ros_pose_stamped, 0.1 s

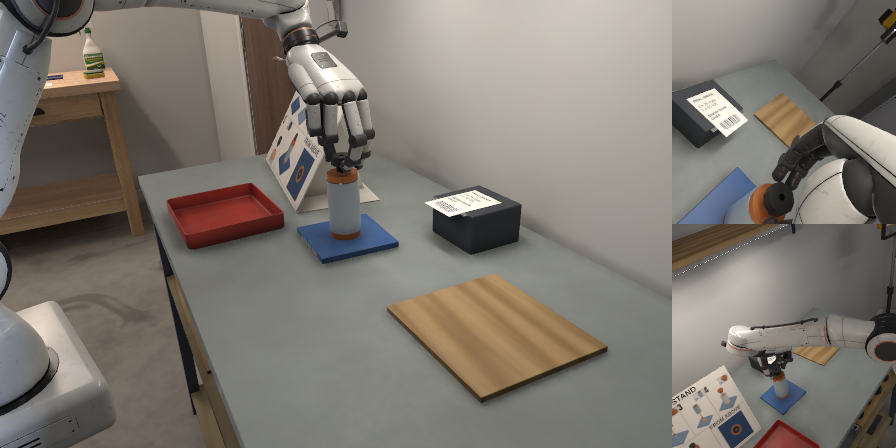R 662 -25 989, -2 0 -100, -8 -100 0, 45, tips 21 33 176, 34 99 178, 9 100 178, -14 56 92, -31 56 84. Base. Camera 88 -764 1271, 55 73 -41, 78 -62 -6
pose: {position: {x: 0.6623, y: -0.0245, z: 0.9890}, orientation: {x: -0.999, y: 0.039, z: 0.009, w: 0.001}}
gripper: {position: 0.0454}
thumb: {thumb_x: 0.0214, thumb_y: 0.0330, thumb_z: 0.1763}
index: {index_x: 0.0341, index_y: 0.0995, index_z: 0.1778}
middle: {middle_x: 0.0092, middle_y: 0.0999, middle_z: 0.1779}
ring: {ring_x: -0.0140, ring_y: 0.0560, ring_z: 0.0917}
little: {little_x: -0.0307, little_y: 0.0555, little_z: 0.0837}
base: {forward: 0.0000, left: 0.0000, turn_left: 0.000}

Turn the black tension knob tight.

pose: {position: {x: 0.6612, y: -0.0238, z: 0.9912}, orientation: {x: -0.990, y: -0.144, z: 0.004, w: 0.001}}
gripper: {position: 0.0456}
thumb: {thumb_x: 0.0214, thumb_y: 0.0335, thumb_z: 0.1763}
index: {index_x: 0.0341, index_y: 0.0994, index_z: 0.1779}
middle: {middle_x: 0.0092, middle_y: 0.0998, middle_z: 0.1779}
ring: {ring_x: -0.0140, ring_y: 0.0566, ring_z: 0.0932}
little: {little_x: -0.0297, little_y: 0.0556, little_z: 0.0847}
base: {forward: -0.0001, left: 0.0000, turn_left: 0.000}
